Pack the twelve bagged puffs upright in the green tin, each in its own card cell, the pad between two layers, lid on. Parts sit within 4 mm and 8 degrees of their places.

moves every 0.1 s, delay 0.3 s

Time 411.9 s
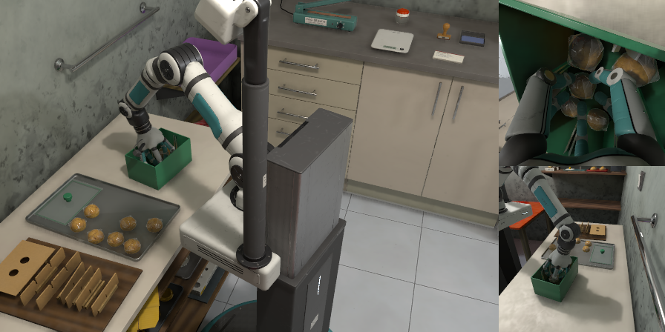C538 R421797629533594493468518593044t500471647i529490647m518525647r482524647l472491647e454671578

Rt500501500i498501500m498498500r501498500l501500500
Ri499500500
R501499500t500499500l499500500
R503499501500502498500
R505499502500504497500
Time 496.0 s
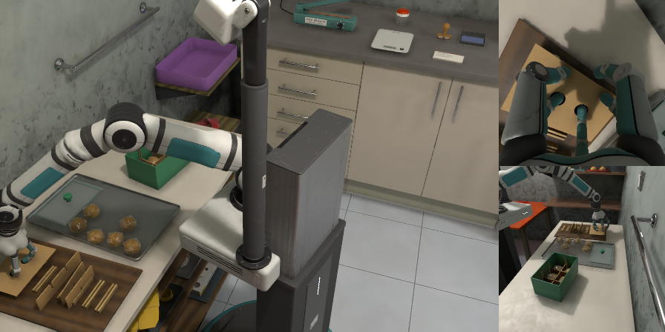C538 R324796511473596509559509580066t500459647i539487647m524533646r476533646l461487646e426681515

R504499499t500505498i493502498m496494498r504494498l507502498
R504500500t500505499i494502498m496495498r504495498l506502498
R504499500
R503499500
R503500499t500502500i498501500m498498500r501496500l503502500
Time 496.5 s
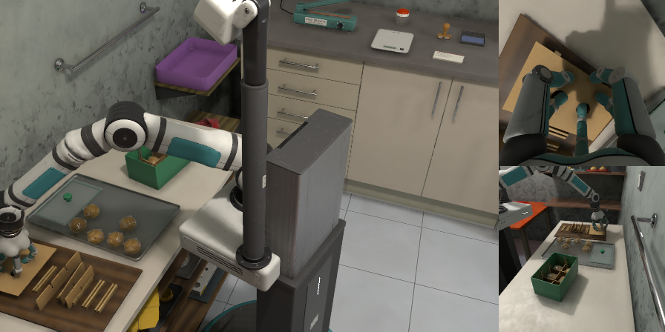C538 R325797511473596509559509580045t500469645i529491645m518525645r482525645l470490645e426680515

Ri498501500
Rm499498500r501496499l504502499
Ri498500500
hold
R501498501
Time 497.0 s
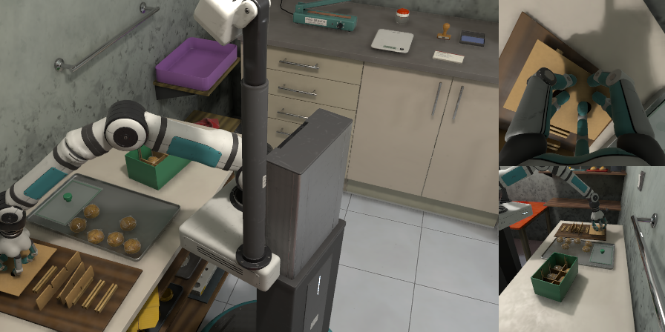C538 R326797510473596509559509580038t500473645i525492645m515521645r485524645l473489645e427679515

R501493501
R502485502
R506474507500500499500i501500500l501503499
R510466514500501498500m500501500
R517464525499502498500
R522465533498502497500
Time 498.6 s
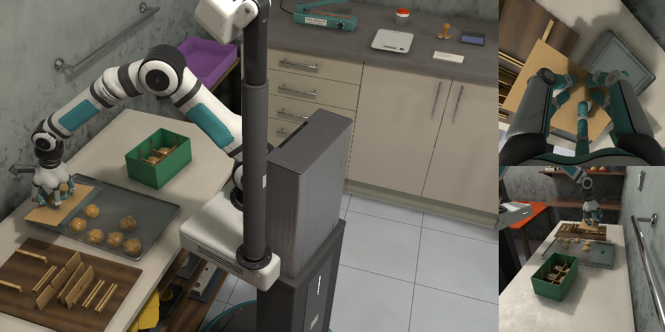C538 R353766550480598508564507576038t500473645i524492645m515520644r485524645l473489645e449651532

R531499546l502503499
R531499546501502501500i499500500m500499500
R531499546501502501500
R532498546501502501500
R532499546501502500500
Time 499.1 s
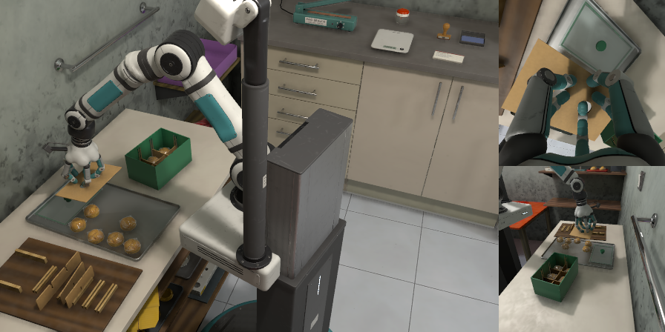C538 R371766577480597509568507573038t500473645i524492645m515521644r485524645l474489645e461644542

R532499546501502500500
R532499546501502501500
R531499546501503501500i501500500m500501500
R531499546
R531499546501502501500l501502500
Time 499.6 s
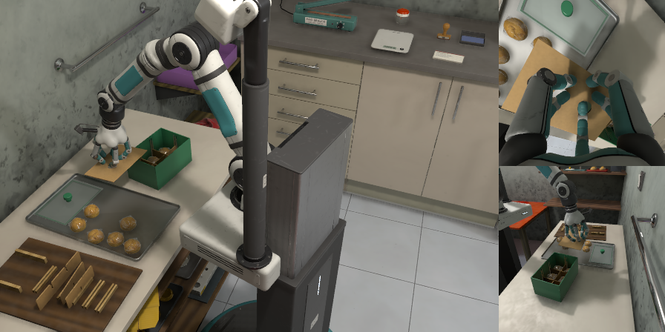C538 R388766602478597511570507571038t500473645i524492645m515520644r485524645l474489645e469642549

R532499546501502501500
R532500546501502501500l502503499
R529505543501502501500i499500500m500499500
R525511537501503501500
R516514523501502501500
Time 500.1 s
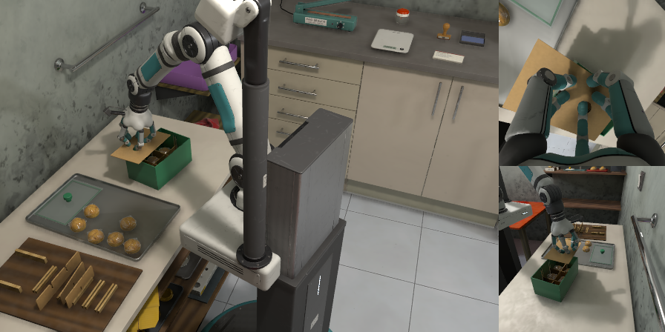C538 R405766626477597513573508568038t500473645i525492645m515521644r485524645l473489645e474643559

R508514510501501501500
R503509502
Ri501500500m500501500
Rl501502500
hold
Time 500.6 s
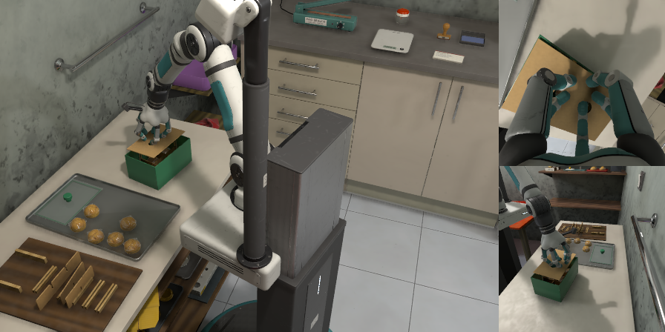C538 R412772637476596514574509566038t500473645i524492645m515520644r485524645l474489645e475647566

hold
Rt500497501i504499502m502503502r497500501l498502501
Rr497500502
R501499499t500498501r497500502
Rm501501501r498499501l500502501
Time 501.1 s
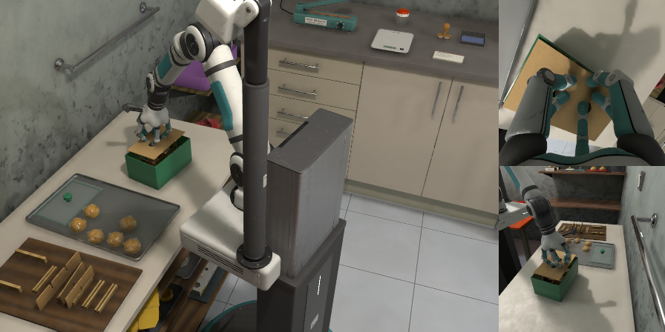C538 R412772637476596515574508566039t500472646i525492645m515521645r485524645l473489646e475647566

Rl500502500
hold
Rl501503499
R501500499r500498499
Rr500497499
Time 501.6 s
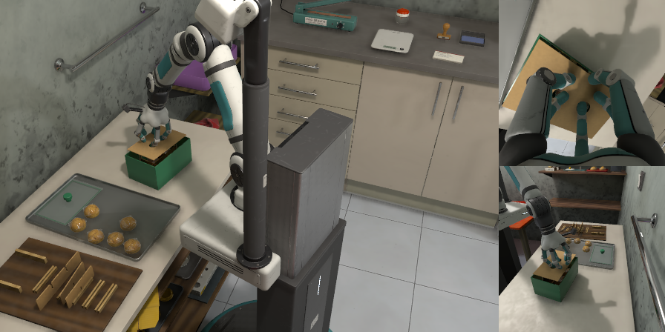C538 R412772637476596515574508566045t500470646i528491647m517524647r482526648l471490647e475647565

Rl502502500
Rr500497499
Rl502502499
Rr500496498
hold
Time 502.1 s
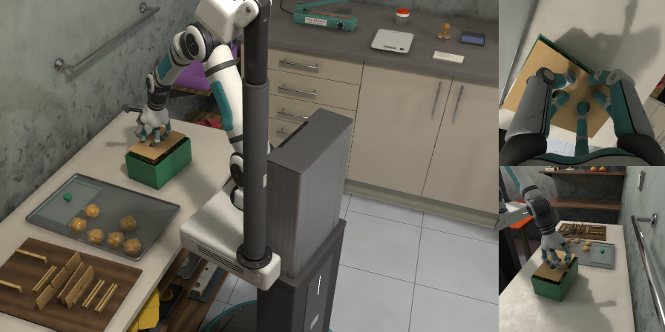C538 R412773637476596515574508566044t500470646i528491647m517524647r482525647l471491647e474647565

Rr500496498
Rl502503499
hold
Rr500497500
R501500500500500501500
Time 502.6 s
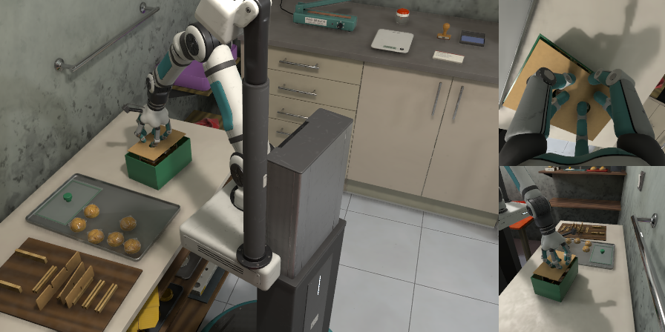C538 R412773637476596515574508566044t500470646i528491647m517524647r483524646l471490647e474647565

R502503499500501503500
R503506499501501504500r500496499l502504499
R503508499502500505500
R503509499502500505500
R502510499502500504500
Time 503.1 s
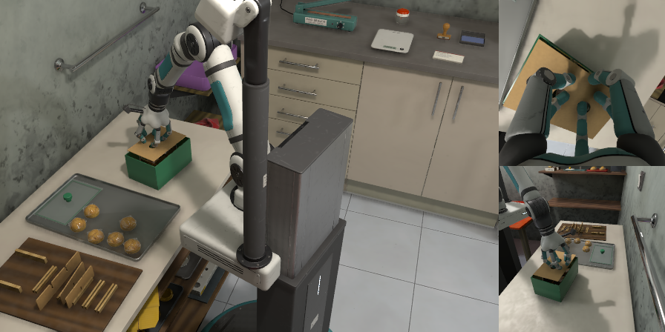C538 R413774637473595515574511566044t500470646i528491647m517524647r483525647l471490647e475647566

R502510499502500504500
R502511499503500505500l502504498
R502511499503500505500
R502509499503500505500
R502507499503500505500l502504499
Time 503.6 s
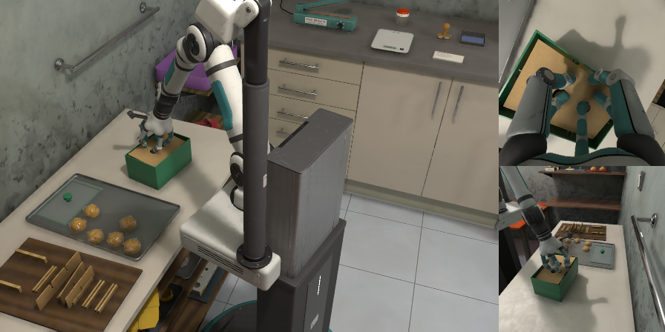C538 R413780637465592519573514567044t500470646i528491647m517524647r483524647l472490647e475648568

R502507499502500504500
R502506500502500503500r499495499
R502507499
R502506499501500501500l502504500
R501503500
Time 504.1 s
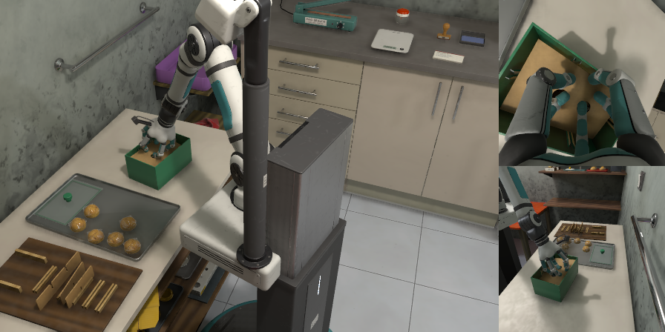C538 R413784636458588524572516567044t500470646i528491647m517524647r483525647l472491646e475649570

hold
Rl502505499
hold
Rt500498500i502499500m502502500r498497499l500504499
Rt500497500i503499500m502503500r497498499l499503499
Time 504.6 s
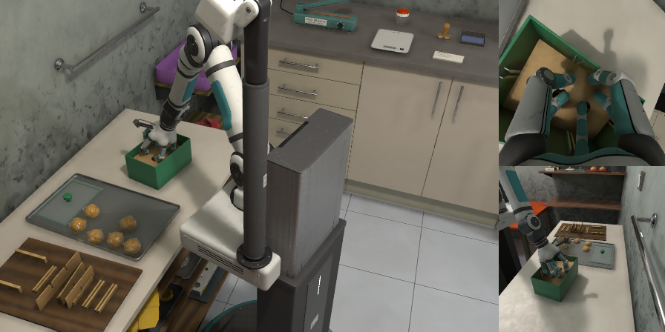C538 R414786636458587524572516567044t500470646i528491647m517524647r482524647l472490647e474650571

Rt500497500i503499500r497499499l498503499
hold
hold
R501499499l500502499
Rr499498499
hold
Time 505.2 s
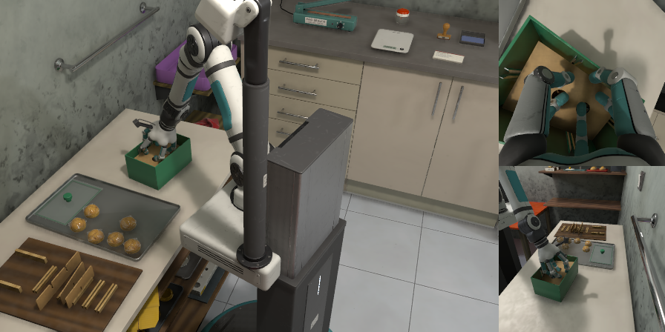C538 R414786636458587524572516567050t500467647i531490647m519527647r480526646l469491647e474650571

R502499499r499499500l500501499
R502496499
R503493498
R503491498l500501500
R503491498
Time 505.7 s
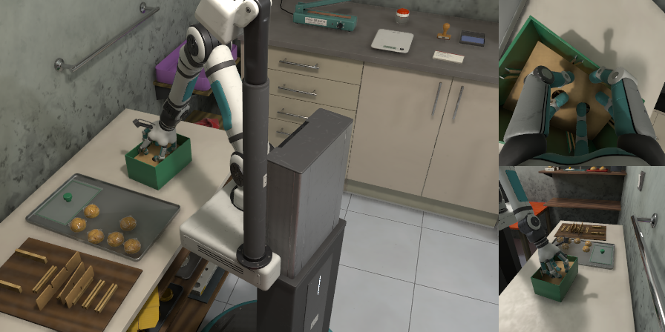C538 R414786636458587524572516567050t500467647i531490647m519527647r480526646l469491646e475650570

R503491498r500499500l500500501
R503493499r501501500l500499501
R502496499
Rl500499500
hold
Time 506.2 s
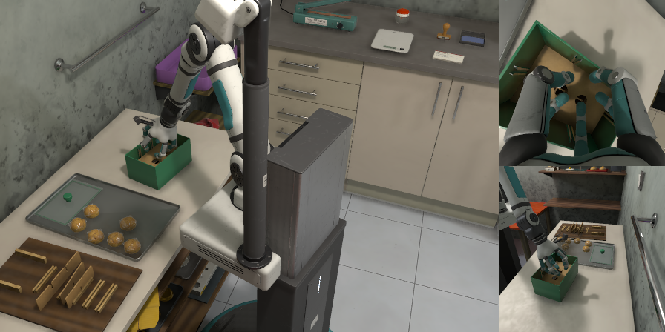C538 R415782636458587524572516567050t500467647i531490647m519527647r479525646l468491646e477647567

hold
R501493500t500497500i502499500m502502500r499502500l498499500
R502486499t500496500i504499500m502503500r498504500l496498500
R503477495499501500500m502503500
R502473489498501499500l498499500
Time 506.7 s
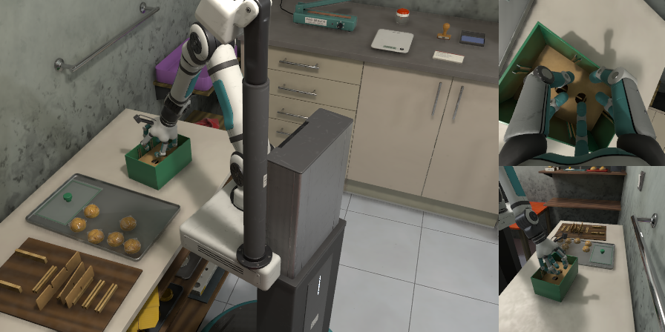C538 R415781635458587524572516567051t500466647i532490647m520527647r480527646l468490646e477646567

R499480480497501496500
R496492471496502494500
R493498465495503493500
R493499460494503492500
R493499455493503491500
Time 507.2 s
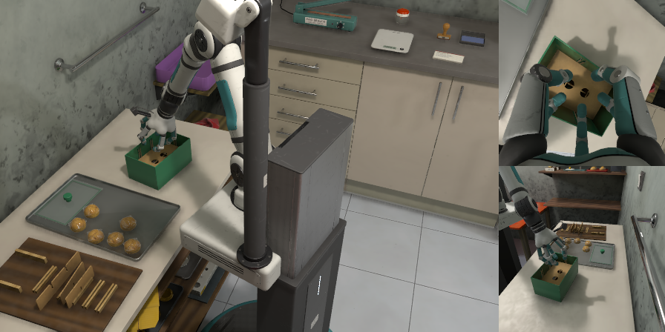C538 R415771627462590521574515565058t500463647i535489647m522530647r478530646l465489646e480641558

R492499452493504491500
R492500451493504490500
R492501450493504490500
R491504451493504491500
R491508451494505492500
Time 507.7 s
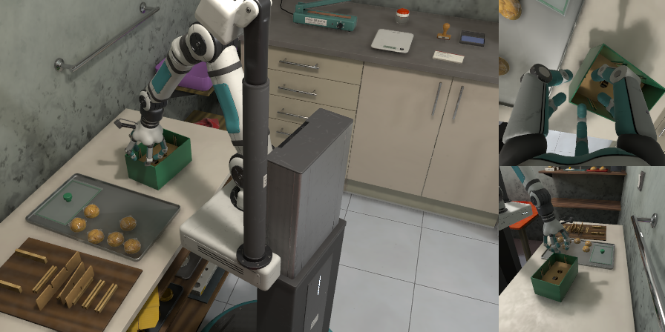C538 R411771606477596513580511559058t500463647i535489647m522530647r478530646l465489646e479639550

R492513452495505493500
R493516453495504494500
R493521455496504495500
R493524458497504496500
R495526462498504497500
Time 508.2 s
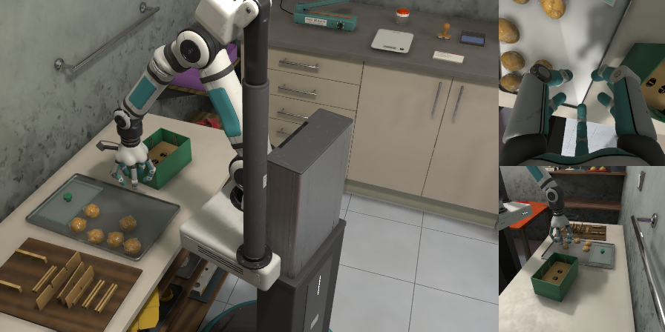C538 R405776579493600504585504552058t500463647i535489647m522530647r478530646l465489646e472639543

R496525468498504499500
R497519477
R498512486499501500500
R500505494
hold
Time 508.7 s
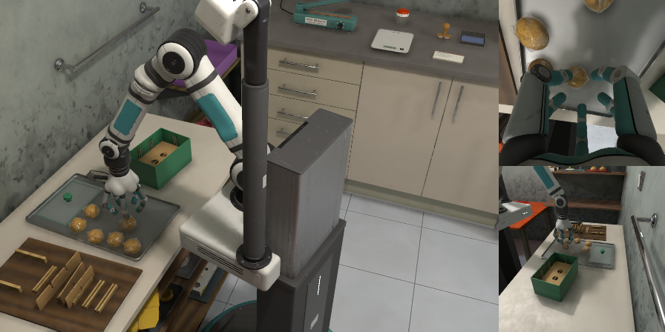C538 R401790558499600501589500546058t500463647i535489647m522530647r478530646l465489646e459645539

hold
hold
hold
hold
hold
hold
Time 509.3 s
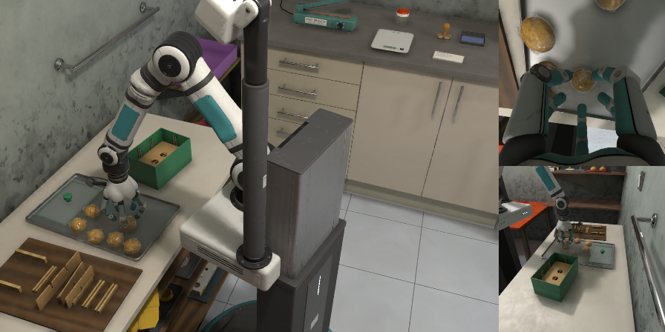C538 R401792556500600500589500545058t500463647i535489647m522530647r478530646l465489646e458646539

R502499501
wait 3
R501503500t500503500i497501500m498497500r502498500l503501500
R501508500t500503499i496501499m497496499r502497499l504501499
R501513500t500504499i493502498m496494498r504495498l506502498
R501515500t500501500i499500500m500499500r501499500l501500500
R502513500500500500500t500501500i497501499m498498499r501498500l502501500
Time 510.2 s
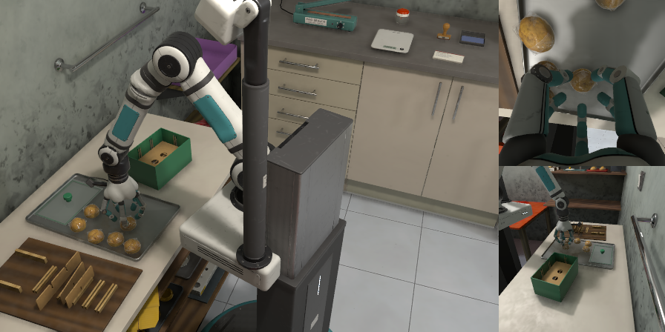C538 R401793556499600500589500545055t500465646i534489647m521529647r479529646l466489646e458646539

R502509500t500499501i502499501m501502501r499501501l498500501
R501505500
Rr499501501
hold
hold
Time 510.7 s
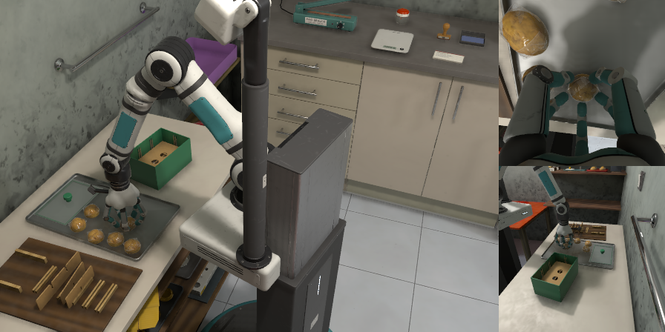C538 R402800556500600500589500545050t500466646i531490646m519526646r481527646l469490646e453650541

Rt500504500i497501500m498497500r502497500l503500500
Rt500505500i495502500m497496500r503496500l504501500
Rt500505500m497496500r503496500
Rt500505500i495502500m497496500r503496500l504501500
Rt500500499i499500500m500500499r503496500l504501501
Rt500503498i496501498m498496498r502497498l503501499
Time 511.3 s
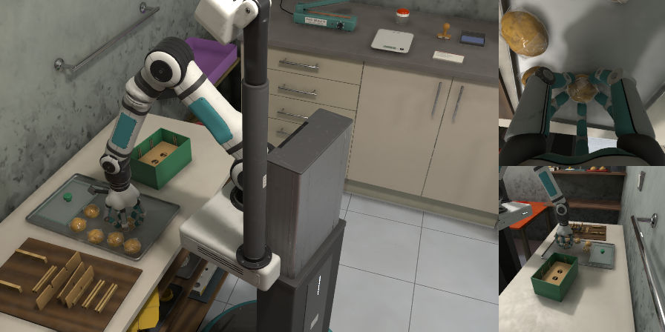C538 R401800556500600500589500545045t500470647i529491647m517525647r482525647l471491646e452650541

Rt500504498i495501498m497495498r502497498l503501498
hold
R501499501
hold
hold
hold
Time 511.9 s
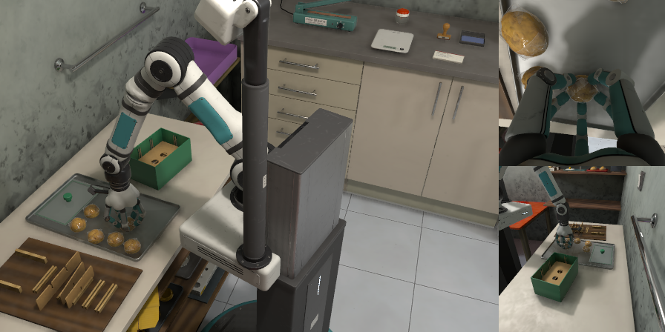C538 R401800556500600500589500545042t500471646i527491647m517524647r483523647l471491646e452650541

R501492500
R501484501
R502474504500501500500
R504470507
R504476509
R503484510500501500500
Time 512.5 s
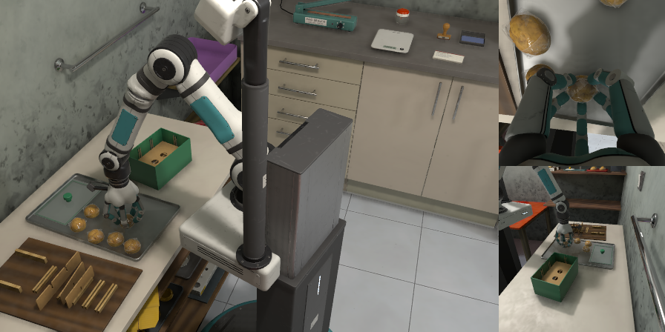C538 R401794557500600500589500545041t500471646i527491647m517523647r483523646l471491646e457647540

R503484513500502500500
R505480519500502500500
R508474530500503500500
R509470538501503500500
R510470544501504500500
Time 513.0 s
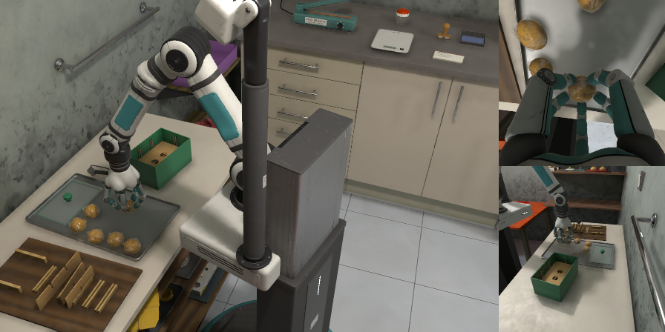C538 R403783564500600500591500542041t500472646i527491647m517523647r483523646l471491646e465642540

R511474547501504500500t500502500i497502499l504501499
R512480550502504500500
R512485551502504500500
R512490552502504500500
R513494552503504500500
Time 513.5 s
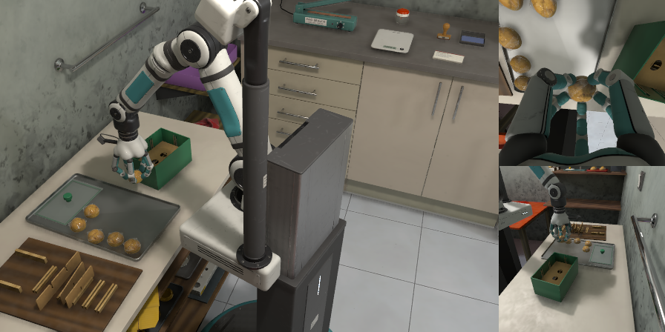C538 R408769587499600501593500536041t500471647i527491647m517523647r483523646l472491646e473639545

R513497553503504500500
R513498553503504500500
R512499553503504500500
R512500552503503501500
R512501550503503501500t500502499i496501498
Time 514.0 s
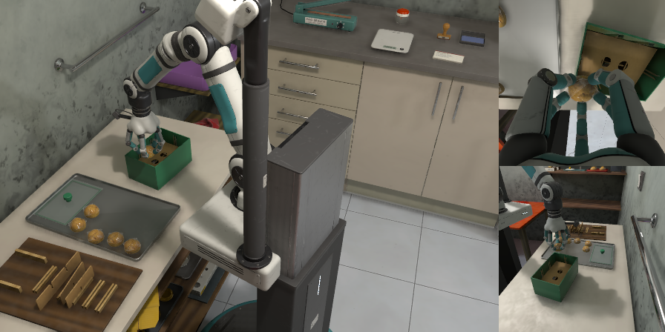C538 R415766616499600505596499529041t500471647i528491647m517523647r483523646l472491646e474642555

R511503544503503501500
R508507530502503500500
R504509516
R502506505501501500500
hold
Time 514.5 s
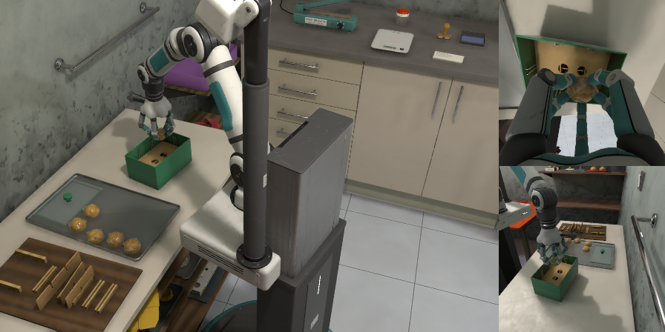C538 R421768640499600509597499523041t500472647i527491646m516523647r483523646l472491646e473648567

hold
hold
R500499500
hold
hold
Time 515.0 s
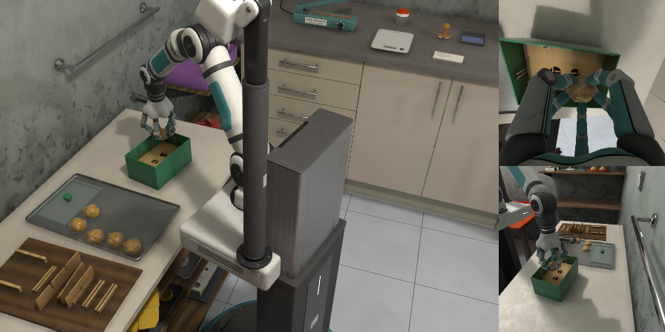C538 R421770641499600510597499522041t500472647i527491646m516523647r483523646l472491646e472649568

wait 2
R501504499
R501510499
R501519499501500501500
R500526500
R501529499
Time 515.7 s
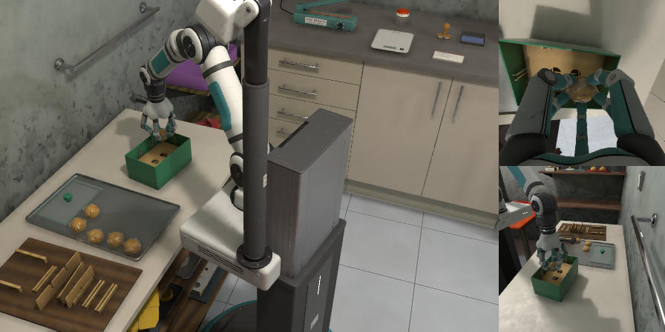C538 R421772641499600510597499522041t500472647i527491646m516523647r483523646l472491646e472650569

R501526499
R501518499
R501511500
R501504500
hold
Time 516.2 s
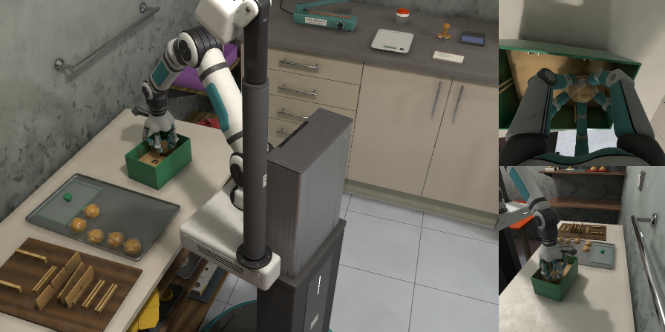C538 R421785641498599510597499522041t500472647i527491646m516523647r483523646l472491646e468655574

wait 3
R501499499
hold
R500499499
hold
hold
Ri497501499m499497499r501499500l503501499
Rt500501500i499500500m500499500r500499500l501500500
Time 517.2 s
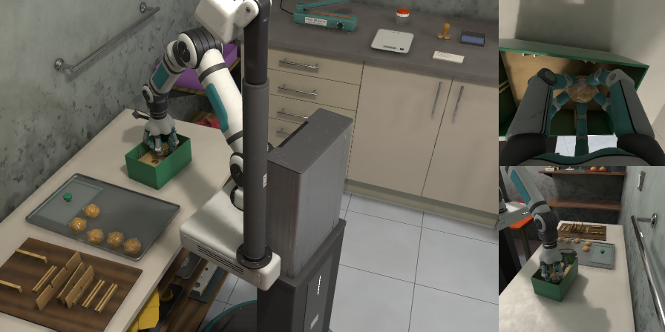C538 R421787641498599511597499522041t500472647i527491646m516523647r483523646l472491646e468656574

Rt500499500i501500500m500501500r500501500l499500500
Rm500501500
Rt500499500i501500500m501501500r499501500l499500500
Rt500499500r499501500l499499500
Rt500496500i503499500m502503500r498503500l497499500
Rr498503500
Rm502502500l499500500
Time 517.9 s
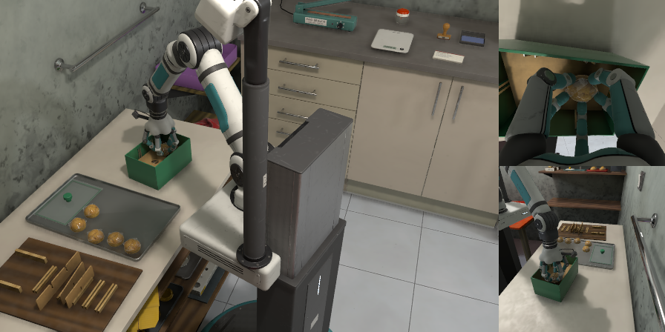C538 R421787641498599511597499522044t500470647i529491647m517525647r483524647l470490647e468656574

hold
hold
R501497500
R501494499
R501492499
R501492499
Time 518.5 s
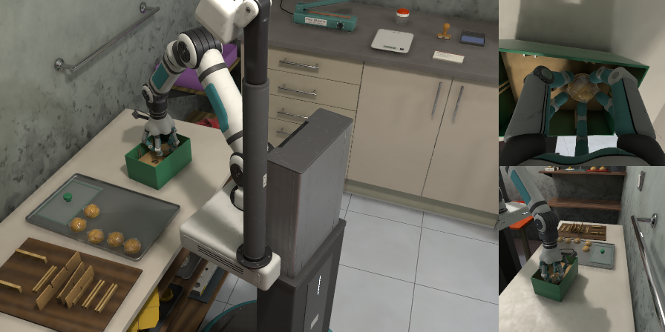C538 R421786641498599511597499522051t500466647i531490647m520527647r481527647l468490647e468656574

hold
R501498500
hold
hold
Rt500502500i498500500m498498500r501499500l502500500
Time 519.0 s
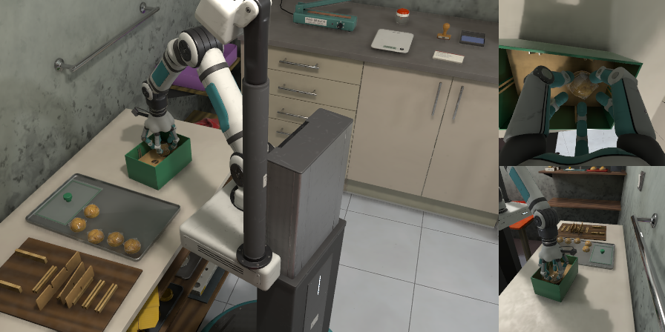C538 R421784641498599511598499522051t500466647i531490647m520527647r481527647l468490647e469655573

Rt500506500i495502500m496495500r503496500l505501500
Rt500509500i492503500m495492500r505493500l508502500
Rt500508500i490503500m497495500r506491500l510503500
Rt500506500i495502500m496495500r503496500l505502500
Rt500505500i495501500m497496500r503496500l505502500
Rt500504499i495501498m496494498r503496498l505502498
Rt500502500i498500500m499498500r501499500l501501500
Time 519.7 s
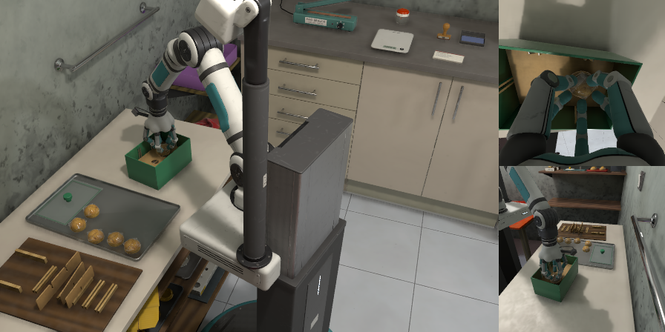C538 R421784641498599511597499522032t500476647i522493647m515520647r486519647l477492647e469655573

Rm499499500r500499500l501500500
hold
Rm500499499
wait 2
R500499501502500500500
R500499502505500500500
R500500505509500500500m500501501
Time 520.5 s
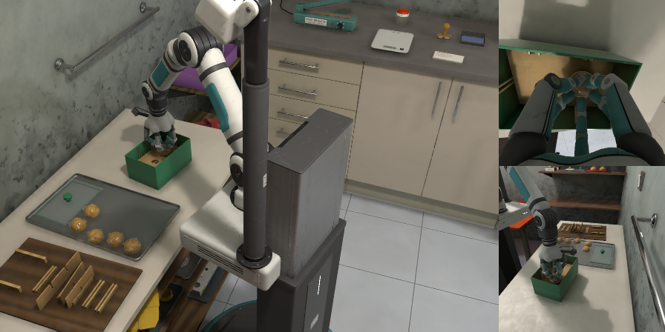C538 R421784641498599511597499522025t500479647i520493647m512516646r487517647l480493647e469655573

R500500508512500500500
R500501508514500501500
R499501508515500501500
R499501507514500501500l500501500
R499502507512500501500
